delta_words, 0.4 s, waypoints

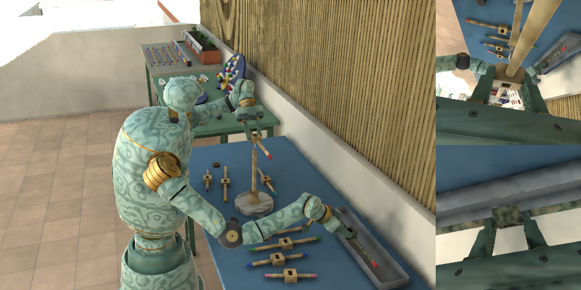R 445 976 1256, 74 66 16, -21 0 98, 39. L 128 723 1566, 16 77 -62, 97 0 24, 39. Base. Camera 1058, -1 44 90, 100 3 0

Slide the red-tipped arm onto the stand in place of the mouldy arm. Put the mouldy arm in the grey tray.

R right 36 down 15 close 10 L down 39 away 3 tipleft 1 close 10 B500500500
